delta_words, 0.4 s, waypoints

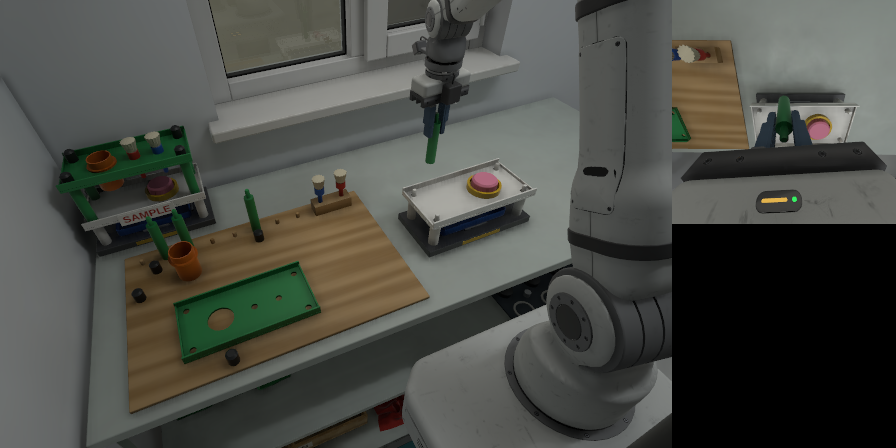R 189 460 768, 0 100 0, 89 0 46, 21. Base. Camera 674, -3 69 72, 100 5 0

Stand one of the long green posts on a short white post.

R right 128 down 9 away 15 cw 4 close 10 B500500500
